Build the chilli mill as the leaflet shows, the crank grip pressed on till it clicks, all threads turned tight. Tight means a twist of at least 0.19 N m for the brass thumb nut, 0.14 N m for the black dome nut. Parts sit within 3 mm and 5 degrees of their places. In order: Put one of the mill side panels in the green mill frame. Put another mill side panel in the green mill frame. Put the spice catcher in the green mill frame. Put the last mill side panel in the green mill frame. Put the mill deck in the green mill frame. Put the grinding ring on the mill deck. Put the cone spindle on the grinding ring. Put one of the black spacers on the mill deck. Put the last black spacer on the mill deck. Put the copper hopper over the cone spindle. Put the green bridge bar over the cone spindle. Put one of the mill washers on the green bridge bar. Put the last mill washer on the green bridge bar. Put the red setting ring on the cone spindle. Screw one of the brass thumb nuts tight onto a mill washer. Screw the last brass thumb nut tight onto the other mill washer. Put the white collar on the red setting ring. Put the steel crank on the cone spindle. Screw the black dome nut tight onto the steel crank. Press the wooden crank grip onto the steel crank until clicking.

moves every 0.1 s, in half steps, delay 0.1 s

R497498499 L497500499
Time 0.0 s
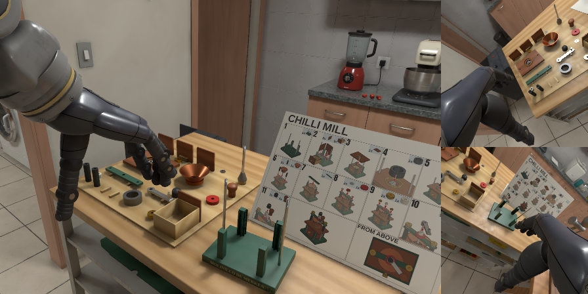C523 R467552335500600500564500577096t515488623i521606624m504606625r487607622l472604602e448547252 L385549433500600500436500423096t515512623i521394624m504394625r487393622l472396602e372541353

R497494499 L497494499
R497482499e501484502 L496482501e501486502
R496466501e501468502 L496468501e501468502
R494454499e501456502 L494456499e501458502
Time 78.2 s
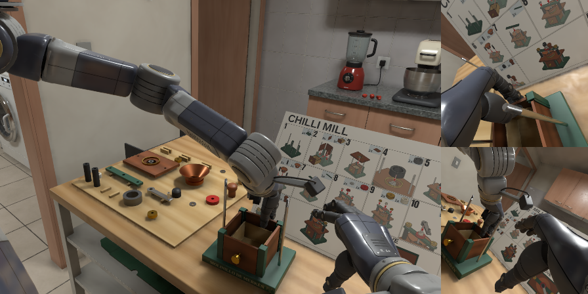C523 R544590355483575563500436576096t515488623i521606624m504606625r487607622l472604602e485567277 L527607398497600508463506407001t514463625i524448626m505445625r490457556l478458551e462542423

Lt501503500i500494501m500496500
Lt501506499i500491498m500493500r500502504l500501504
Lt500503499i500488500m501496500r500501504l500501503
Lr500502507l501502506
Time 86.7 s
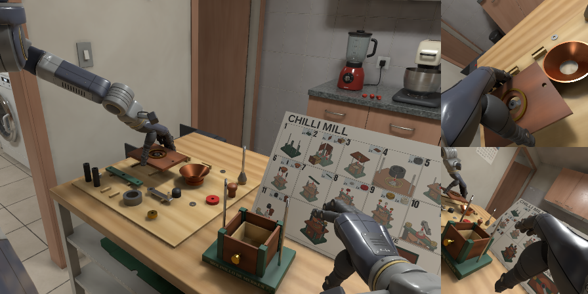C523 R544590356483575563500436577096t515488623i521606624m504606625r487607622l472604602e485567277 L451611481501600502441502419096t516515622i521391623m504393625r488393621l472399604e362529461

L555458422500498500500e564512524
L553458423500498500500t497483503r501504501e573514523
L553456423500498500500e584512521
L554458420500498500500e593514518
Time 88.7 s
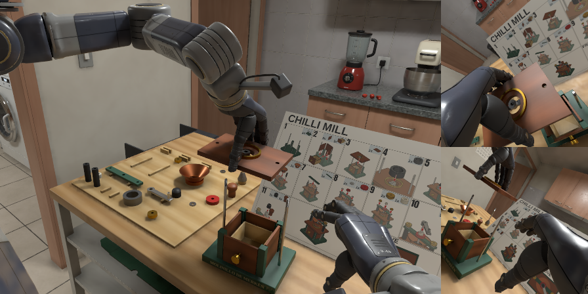C523 R544590355483575563500436576096t515488623i521606624m504606625r487607622l472604602e485567277 L515567394501600503449503414096t514514622i521391623m504392625r488392621l472399604e458511438

L519544474t500484503
L509552488
L501544494
L497524499
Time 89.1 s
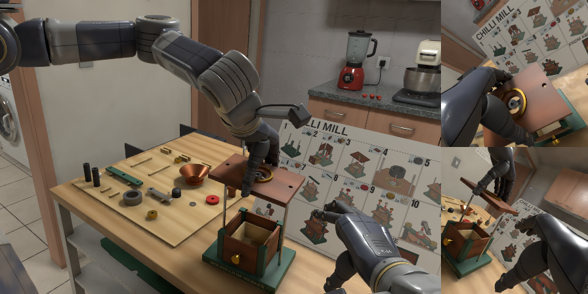C523 R544590355483575563500436576096t515488623i521606624m504606625r487607622l472604602e485568276 L520577389501600503450503414096t515514622i521390623m504392625r488392621l472399604e464517430

hold
L497498502
Le500494500
Lt498485503r500505502
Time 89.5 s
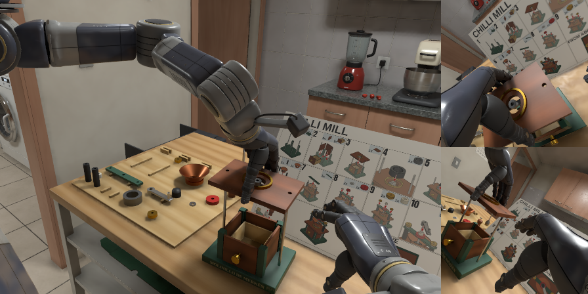C523 R544590355483575563500436576096t515488623i521606624m504606625r487607622l472604602e485568276 L520579389501600503449503414096t515514622i521390623m504392625r488392621l472399604e464519429

hold
hold
L496500500496500498500i500513504r500507502
L493500500494500494500
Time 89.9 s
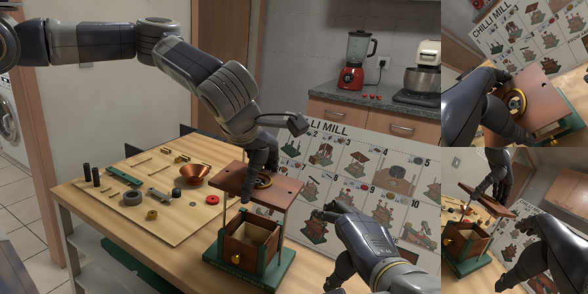C523 R544590355483575563500436576096t515488623i521606624m504606625r487607622l472604602e485567277 L520579389501600502449503414096t515514622i521391623m504393625r487393622l472399604e464518429

L493502500494500494500
L496504500495500496500
L497506502496500498500
L497506499
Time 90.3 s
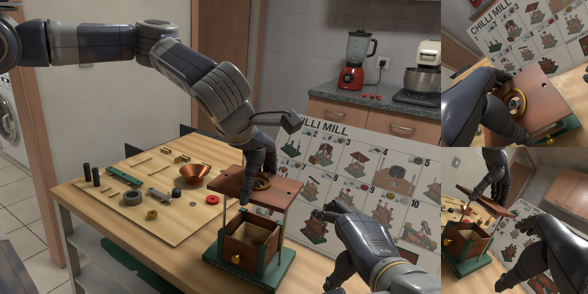C523 R544590355483575563500436576096t515488623i521606624m504606625r487607622l472604602e485567277 L519580389505600499449501414096t515514622i521391623m504393625r487393622l472399604e463520432

L497508499
L497508499
hold
hold
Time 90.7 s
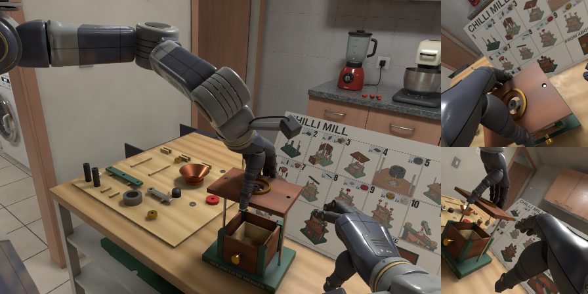C523 R544590355483575563500436576096t515488623i521606624m504606625r487607622l472604602e485567277 L519582389505600498449501414096t515514622i521391623m504393625r487393622l472399604e462521432

hold
L497512502
L497528502
L498542501501500502500e501520494
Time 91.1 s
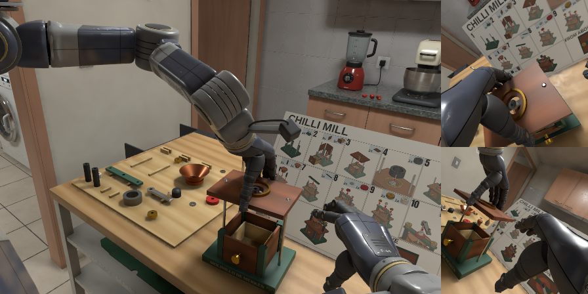C523 R544590355483575563500436576096t515488623i521606624m504606625r487607622l472604602e485567277 L519583389505600498449501414096t515514622i521391623m504393625r487393622l472399604e462522432

L498550501e504518491
L498554501
L498552501
L496544500501500502500t497484503i500511504r501506501
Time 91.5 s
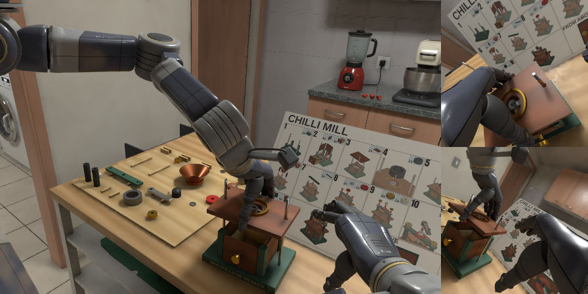C523 R544590355483575563500436576096t515488623i521606624m504606625r487607622l472604602e485568276 L520596389504600498449501414096t515514622i521391623m504393625r487393622l472399604e463527431

L497534502
L498524501
L497514499t498488503i499509503m500505501r501504501
L497504499t499496501i500503501m500502500r500501501
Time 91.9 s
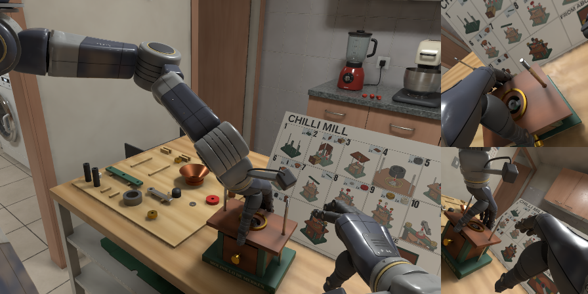C523 R544590355483575563500436576096t515488623i521606624m504606625r487607622l472604602e485568276 L520603389503600499449501414096t515514622i521391623m504393625r487393621l472399604e463532429

Lt500501500i500499500m500499500r500499500l500499499
L497500502t501501500i500498499m500498499r500498499l500498498
Lt501502499i500497498m500496498r500497498l500496498
Lt500502499i500493496m500495497r500496497l500495497
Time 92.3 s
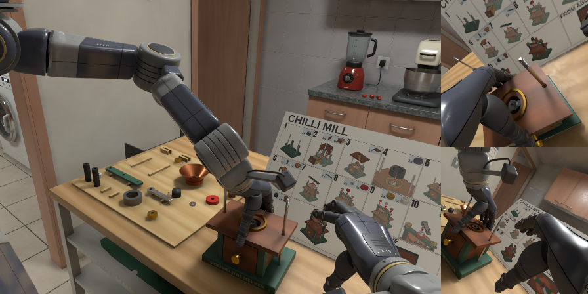C523 R544590355483575563500436576096t515488623i521606624m504606625r487607622l472604602e485568276 L520604389503600499449501414096t515518621i521389622m504391624r487392621l472398603e463532429

Lt500509494i500487491m500490493r500491494l500489492
Lt500508495i500491492m500494496r500493496l501494495
Lt500503497i500497496m500497498r500496498l500495496
Lt500498500i500503501l499496497
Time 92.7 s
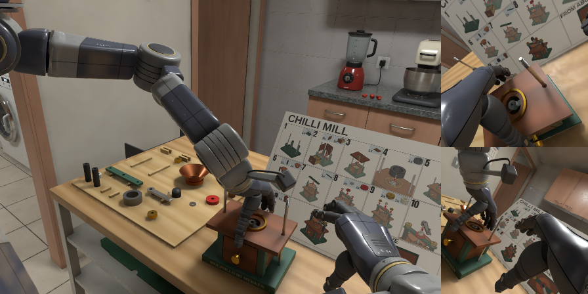C523 R544590355483575563500436576096t515488623i521606624m504606625r487607622l472604602e485568277 L520604389503600499449501414096t515525617i521380616m504383619r487384616l473391599e462532429

Li500503503l499496497
Li500503502
hold
Ll500498498
hold
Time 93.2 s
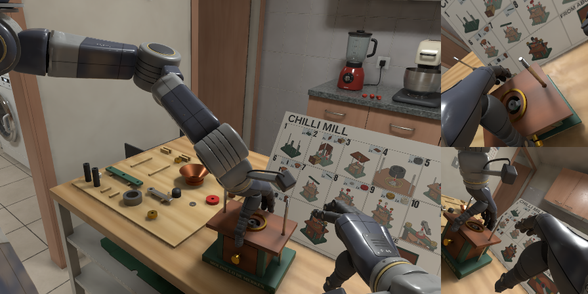C523 R544590355483575563500436576096t515488623i521606624m504606625r487607622l472604602e485568276 L520604389503600499449501414096t515522617i521384618m504383619r487383616l473389597e462532429

hold
L497472499l499497498e500482504
L497450499e501472506
L498464501e502478503
Le502494499
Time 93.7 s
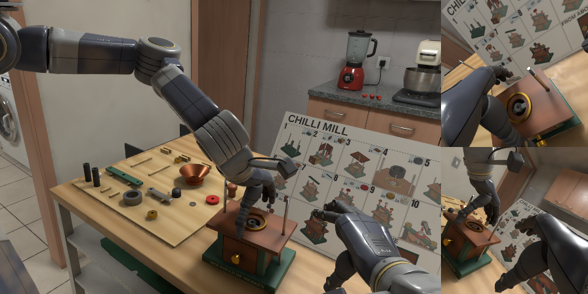C523 R544590355483575563500436576096t515488623i521606624m504606625r487607622l472604602e485567277 L520597389503600499449501414096t515522617i521384618m504383619r487383616l472387596e463529430

L498498501
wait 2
Lt500499501i500501501m500501500r500501500
Lt500496503i501504504m501503502r500523504l501508505
Lt501493505i502508506m502507504r501560491l503538512
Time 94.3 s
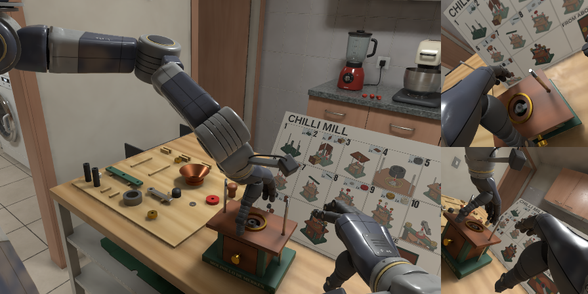C523 R544590355483575563500436576096t515488623i521606624m504606625r487607622l472604602e485567277 L520597389503600499449501414096t515522617i521385618m504384619r487385616l472386596e463528430

Lt500490505i502509505m502509505r502571462l506568493
Lt500493503m501507504r502548451l506563463
Li501503501r502517461l505534455
Ll502507470
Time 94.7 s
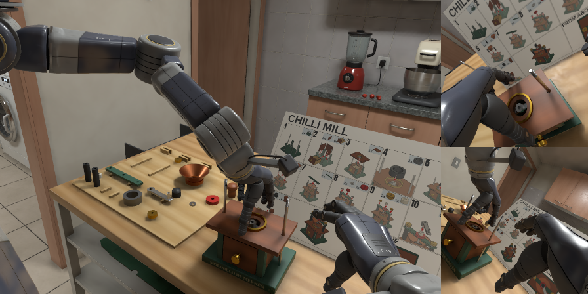C523 R544590355483575563500436576096t515488623i521606624m504606625r487607622l472604602e485567277 L520597389503600499449501414096t515513623i523395624m506392625r489459577l479460579e463528430

hold
Lr500500498l500500497
hold
Lr500500499l500500499
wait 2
L493470504500504500500
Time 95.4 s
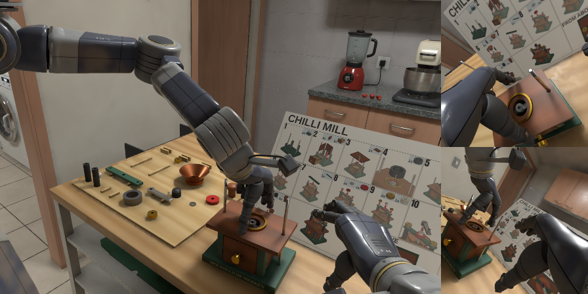C523 R544590355483575563500436576096t515488623i521606624m504606625r487607622l472604602e485567277 L520597389503600499449501414096t515512623i524397625m506393625r490460566l479461560e463528430

L486444508500510500500t500490502i500502500m500505500
L472442520500514500500t500482502i500510500m500513500
L455458530500518500500e469470552
L440482544500522500500t500488500i500506499m501512500e454476566
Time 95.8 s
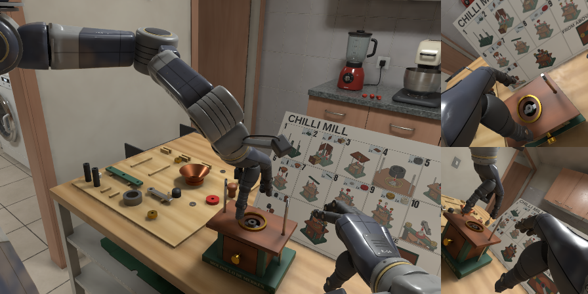C523 R544590355483575564500435576096t515488623i521606624m504606625r487607622l472604602e485567277 L517588391503600499444501417088t515504624i523402627m506399625r490460566l479461560e460523435

L428504554501524502500t500497499i500508499m501511500e438490575
L419518559501522502500t500497500i500504500m500505501e428496575
L419522559500522500500i500504500m500504500e421490570
L418526557500524500500t500496500i500499500m500501500
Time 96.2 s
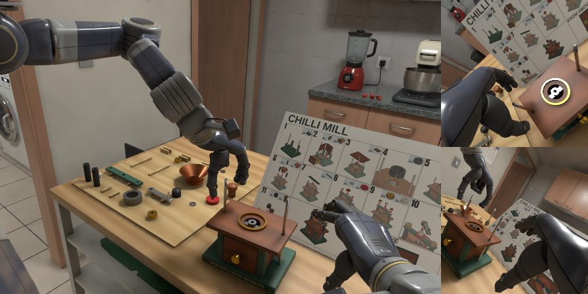C523 R544590355483575563500436576096t515488623i521606624m504606625r487607622l472604602e485567277 L502588402502600499430501428065t515493624i523413626m507413625r490460566l479461560e447520451

L418526557501524502500t500491499i500503500m500504499r500500498l500500499
L418526557501522502500t500499500i500501500m500501500r500500499l501500500e395484555
L420524556500522500500t500503500i500502500r500500501e389474545
L420524556500522500500r500500501e381470536
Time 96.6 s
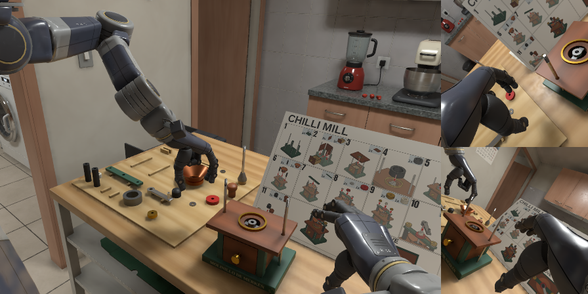C523 R544590356483575563500436576096t515488623i521606624m504606625r487607622l472604602e485567277 L484594415502600499418501442057t515487624i523414626m506415625r490460565l479461559e425517465

L418526557501522502500
L418526557501522502500
L421524558500524500500
L420524556500524500500e382456483
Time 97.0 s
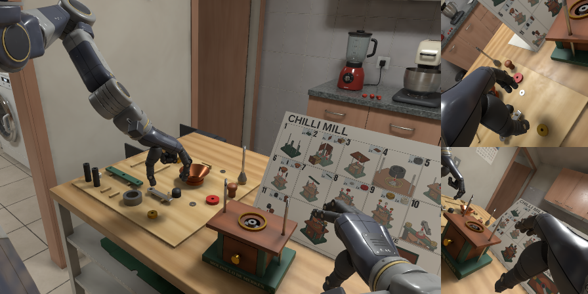C523 R544590356483575563500436576096t515488623i521606624m504606625r487607622l472604602e485567277 L466600428501600499410501457062t515491624i523415626m506415625r490460566l479461560e397511470

L420524556500522500500e396458472
L425524553500520500500
L432522549500520500500
L444516539500516500500
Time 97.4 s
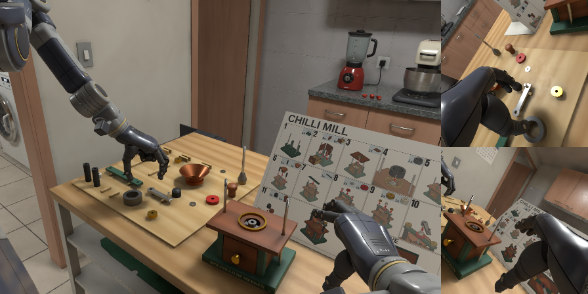C523 R544590356483575563500436577096t515488623i521606624m504606625r487607622l472604602e485567277 L449605440501600500403501474062t515492624i523415626m506415625r490460566l479461560e372503465

L460512527500512500500
L478506514
hold
hold
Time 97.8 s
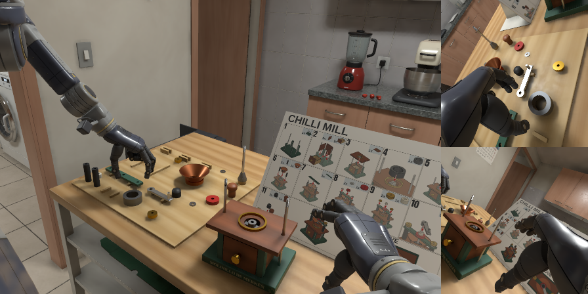C523 R544590356483575563500436577096t515488623i521606624m504606625r487607622l472604602e485567277 L439608447501600499401500483062t515492624i523415626m506415625r490460566l479461560e362501460

hold
hold
hold
L498498497
L500498496
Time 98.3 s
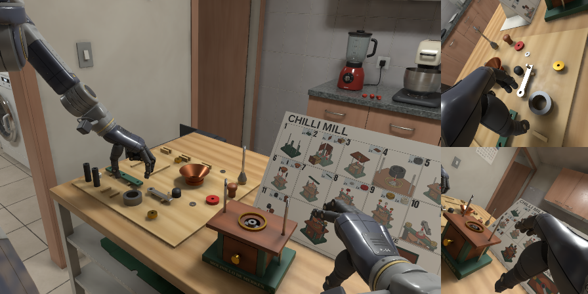C523 R544590356483575563500436577096t515488623i521606624m504606625r487607622l472604602e485567277 L440608447500600499401500483062t515492624i523415626m506415625r490460566l479461560e362501460

hold
hold
L499500498
hold
L499510491
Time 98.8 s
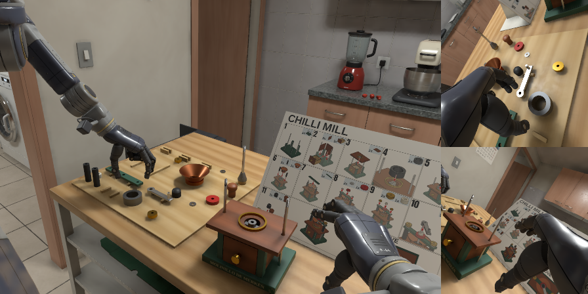C523 R544590356483575563500436577096t515488623i521606624m504606625r487607622l472604602e485567277 L440608446500600499401500483062t515492624i523415626m506415625r490460566l479461560e362501460

L503528475501500502500
L505540466
L503542470
L502538480t500494500i500504500m500505500
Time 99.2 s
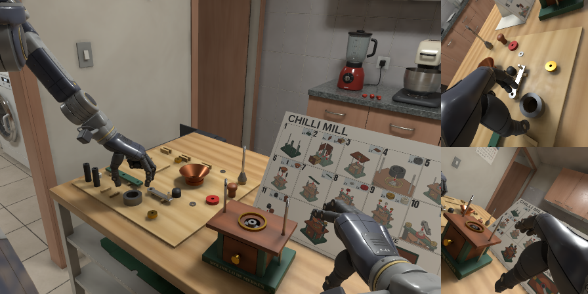C523 R544590356483575563500436577096t515488623i521606624m504606625r487607622l472604602e485567277 L441614442500600500401500483062t515492624i523415626m506415625r490460566l479461560e363509462

L500530488
L497518495i500504500m500505500
L499506498502500499500t500496500i500505500m500505500
L499500498t500496500i500505500m500505500
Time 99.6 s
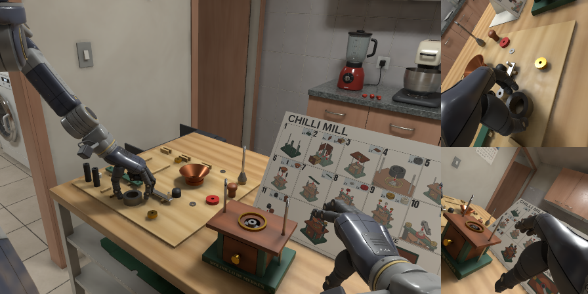C523 R544590356483575563500436577096t515488623i521606624m504606625r487607622l472604602e485567277 L441621439500600500401500483052t515486624i523418626m506419625r490460566l479461560e362518462

Li500505500m500505500
Lt500502500i500505500m500505500
Li500505500m500501500
Lt500499500i500501500
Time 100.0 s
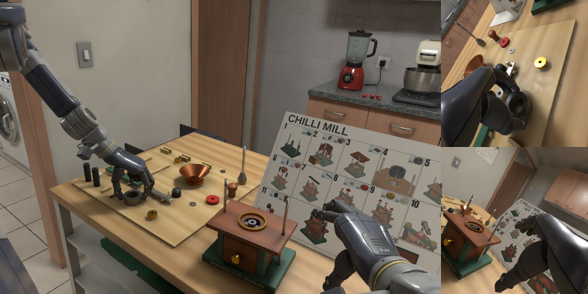C523 R544590356483575563500436577096t515488623i521606624m504606625r487607622l472604602e485567277 L441621439500600500401500483045t515485624i523424626m506424626r490460566l479461560e362519462

Lt500492499i500502499m500502499r500500499l500500499
Lt501486499i500504499m500505499r500500497l500500497
Lt501484498i500507499m500507498
Lt501486498r500500497l501500497
Lt501485498i499509499m499509498r500500497l501499497
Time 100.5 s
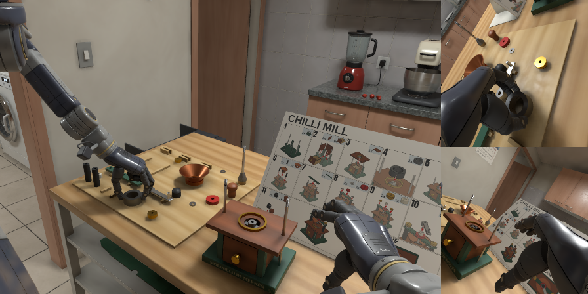C523 R544590356483575563500436577096t515488623i521606624m504606625r487607622l472604602e485567277 L441621439500600501401500483043t515483624i524425625m507425625r490460564l479461557e362518462

Lr500500497
L501484497500498500500r500500497l500500498
L506460494500496500500m500507498r500500497l500500498
L523444484500494500500
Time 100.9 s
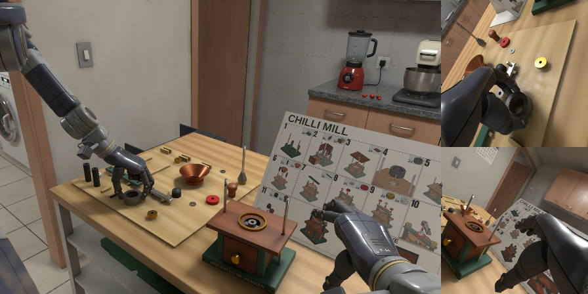C523 R544590356483575563500436577096t515488623i521606624m504606625r487607622l472604602e485567277 L441620439500600500402500482042t515484625i523426626m506426625r490460560l479460554e362517462

L544442468500490500500
L561442458500488500500r499499498l500499499
L569444453500486500500
L575444449500486500500
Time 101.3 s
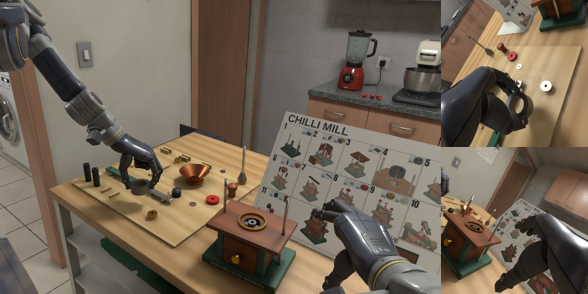C523 R544590356483575563500436577096t515488623i521606624m504606625r487607622l472604602e485567277 L450607434500600500403500475042t515484625i523427626m506426625r490460558l479460553e373511467

L574444448500486500500t500484497r500499499l500499499
L572442449502486499500
L572442449502486499500e623498495
L573444451500486500500r500498499e622486484
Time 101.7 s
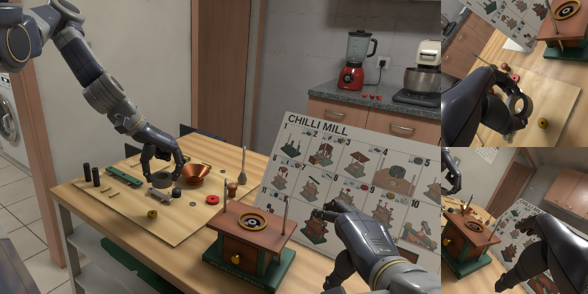C523 R544590356483575563500436577096t515488623i521606624m504606625r487607622l472604602e485567277 L467595423500600500406500465042t515484624i523426626m506426625r490459557l478459551e398512470

L576444451500486500500
L575442449500486500500
L575442449502486499500
L573444451502486499500e596482450
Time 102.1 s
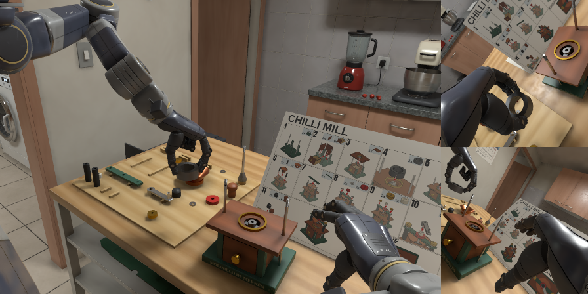C523 R544590356483575563500436577096t515488623i521606624m504606625r487607622l472604602e485567277 L482584413500600500410500456042t515484624i523426626m506426625r490457556l478459551e423510466

L573444451500486500500e585478448
L575442449499486498500e578480443
L575444449499484498500e573484439
L569460453502484499500e570490434
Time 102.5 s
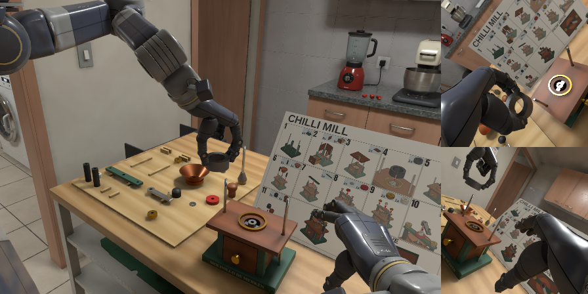C523 R544590356483575563500436577096t515488623i521606624m504606625r487607622l472604602e485567277 L502570401500600500417500445042t515484624i523426626m506426625r490457556l478459551e442506454

L564482458502484499500e562502436
L550510467501486497500t502485497e549516446
L533540477499490498500e534524463
L519558488499492498500
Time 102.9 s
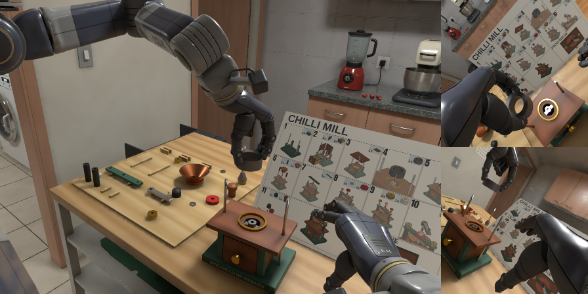C523 R544590355483575563500436576096t515488623i521606624m504606625r487607622l472604602e485567277 L515565392500600501423500436042t515483624i523426626m506426625r490457556l478459551e456506441

L507564496499494498500
L500568500499496498500
L498568501500496500500e510538489
L497562502502496499500e510530487
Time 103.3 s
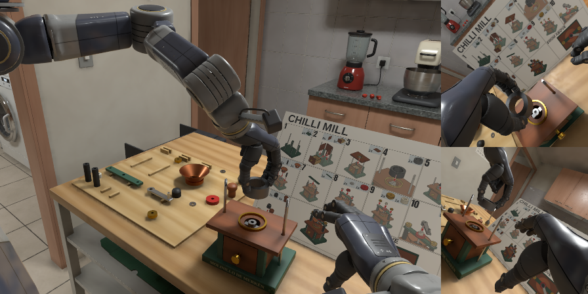C523 R544590355483575563500436576096t515488623i521606624m504606625r487607622l472604602e485567277 L519581389500600500427500431042t515484624i523426626m506426625r490457556l478459551e459514437

L496554500501496497500e507526489
L496536500
L497512499
hold
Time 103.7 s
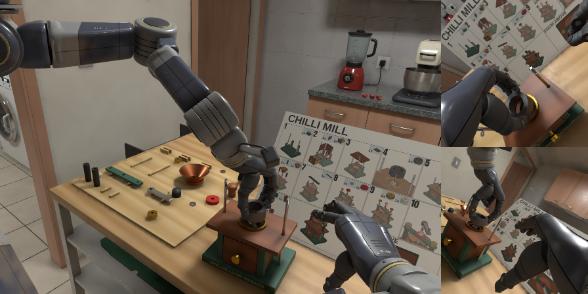C523 R544590355483575563500436576096t515488623i521606624m504606625r487607622l472604602e485568276 L519593389501600501429501429042t515484624i523426626m506426625r490457556l478459551e461520435

L497498502
hold
L497500502
L496504500498500501500
